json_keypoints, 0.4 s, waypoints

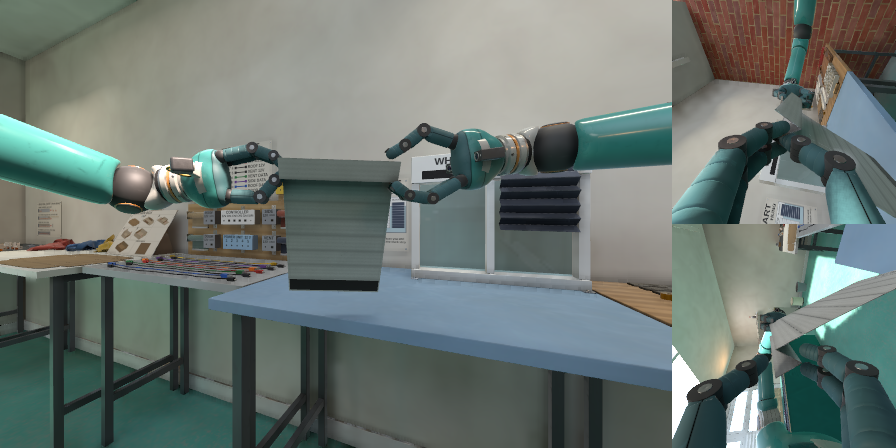R 575 -95 1066, 3 99 -13, 7 -13 -99, 34, tips 0 -26 146, 12 25 147, -12 25 146. L 587 83 1067, 1 -99 13, -3 -13 -99, 0, tips 0 3 144, 12 -2 146, -12 -2 145. Base. Head 0 0. Camera 186 0 984, 100 0 0, 0 -100 0
{"right": {"points": [571.4, -214.3, 1081.5, 572.7, -91.8, 1092.3, 576.7, -98.9, 1039.2], "thumb": [0.0, -25.8, 145.7], "index": [11.5, 24.9, 146.5], "middle": [-11.5, 25.3, 146.5]}, "left": {"points": [585.3, 202.4, 1051.6, 586.6, 82.1, 1057.6, 587.3, 84.8, 1077.4], "thumb": [0.0, 3.3, 143.7], "index": [11.5, -1.9, 145.6], "middle": [-11.5, -2.2, 145.3]}, "base": [0.0, 0.0, 0.000], "head": [-0.001, 0.001]}

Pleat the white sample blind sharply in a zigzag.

{"right": {"points": [574.8, -234.5, 1079.4, 576.6, -112.2, 1090.4, 578.3, -118.7, 1038.6], "thumb": [0.0, -25.5, 145.8], "index": [11.5, 24.7, 146.6], "middle": [-11.5, 24.1, 146.2]}, "left": {"points": [585.1, 202.5, 1051.6, 586.4, 82.3, 1057.7, 587.1, 84.9, 1077.5], "thumb": [0.0, -16.7, 131.7], "index": [11.5, 15.2, 136.3], "middle": [-11.5, 14.9, 136.1]}, "base": [0.1, 0.1, 0.000]}
